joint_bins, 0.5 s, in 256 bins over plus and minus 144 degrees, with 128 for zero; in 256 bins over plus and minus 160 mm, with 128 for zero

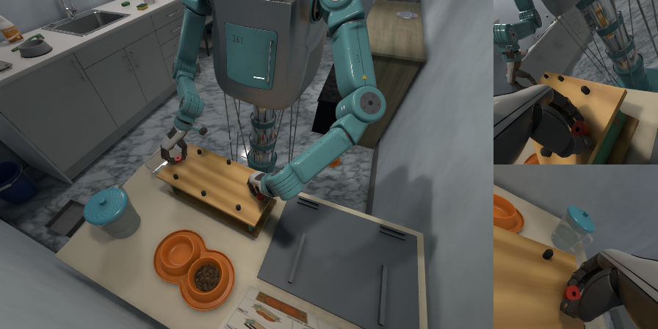R joints 23 16 -51 96 -10 -89 78, 444 -131 145, 1 0 -100, 87 -49 1, 23, tips 16 26 124, 22 64 126, 4 65 126. L joints 45 37 -57 66 94 -77 -96, 423 227 145, 0 0 -100, 34 94 0, 24, tips 15 -25 125, 22 -64 125, 4 -64 126. Torso joints 461. Base. Camera 789 424 787, -54 -37 -76, -53 85 -3

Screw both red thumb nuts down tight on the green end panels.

134 144 121 132 152 155 97 95 128 123 128 128 134 128 128 133 128 117 139 130 149 113 156 177 92 128 131 128 127 123 128 128 121 128 128 128 128 128
